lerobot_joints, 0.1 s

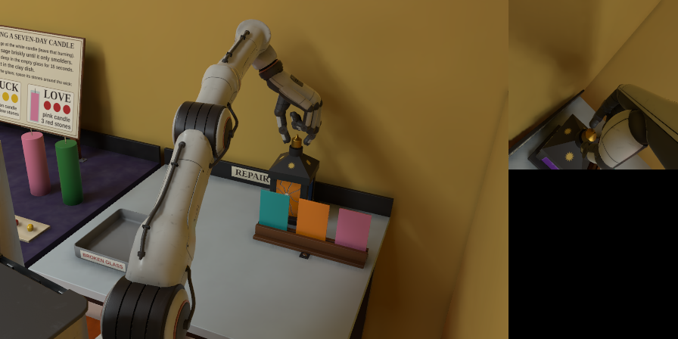R joints -18 49 35 -74 114 46, 791 102 1099, -1 1 -100, 36 -93 -1, 17, tips 21 39 176, 22 94 178, 8 62 105, -14 57 94, -30 56 84. Torso joints 488. Base. Camera -410 -451 1667, 77 44 -45, 51 -86 4
{"j1.pos": -18.1, "j2.pos": 48.7, "j3.pos": 35.5, "j4.pos": -73.9, "j5.pos": 113.5, "j6.pos": 46.5, "grip.pos": 13, "thumb_x.pos": 21.1, "thumb_y.pos": 39.2, "thumb_z.pos": 176.2, "index_x.pos": 22.5, "index_y.pos": 94.1, "index_z.pos": 177.8, "middle_x.pos": 8.5, "middle_y.pos": 62.0, "middle_z.pos": 105.3, "ring_x.pos": -13.9, "ring_y.pos": 57.3, "ring_z.pos": 93.7, "little_x.pos": -30.0, "little_y.pos": 55.9, "little_z.pos": 84.4, "t1.pos": 487.6, "forward.pos": 0.0, "left.pos": 0.0, "turn_left.pos": 0.0}

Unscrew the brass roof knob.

{"j1.pos": -18.1, "j2.pos": 49.0, "j3.pos": 35.0, "j4.pos": -74.2, "j5.pos": 114.0, "j6.pos": 46.0, "grip.pos": 13, "thumb_x.pos": 20.8, "thumb_y.pos": 39.0, "thumb_z.pos": 176.2, "index_x.pos": 22.5, "index_y.pos": 93.3, "index_z.pos": 177.7, "middle_x.pos": 8.3, "middle_y.pos": 62.2, "middle_z.pos": 105.6, "ring_x.pos": -13.9, "ring_y.pos": 57.3, "ring_z.pos": 93.7, "little_x.pos": -30.4, "little_y.pos": 55.9, "little_z.pos": 84.4, "t1.pos": 487.6, "forward.pos": 0.0, "left.pos": -0.1, "turn_left.pos": 0.0}
